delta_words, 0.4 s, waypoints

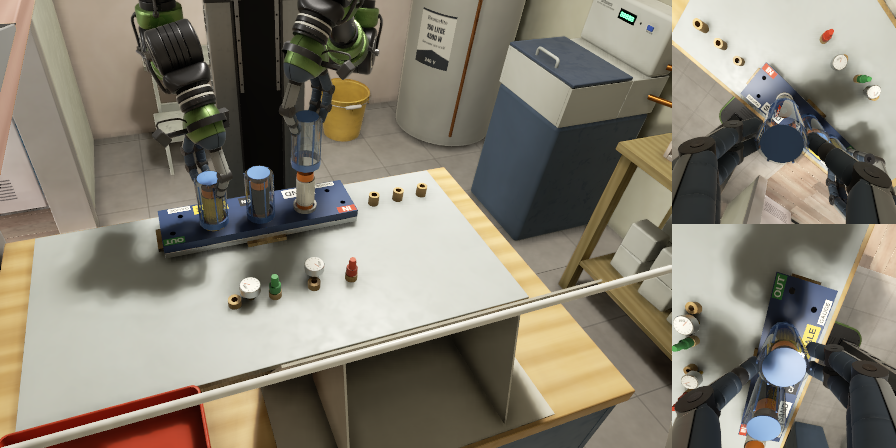R -199 576 761, -2 100 0, -65 -1 76, 47, tips 0 -33 145, 12 32 147, -12 31 147. L -29 476 821, 1 100 1, -54 1 -84, 47, tips 0 32 145, 12 -33 147, -12 -32 147. Base. Camera 722, 3 66 75, 100 -5 0

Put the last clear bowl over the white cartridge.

R right 1 up 3 away 1 tipaway 0 close 14t500518496i500486497m500487497 L down 58 tipaway 0 close 14t500484496i500514497m500514497
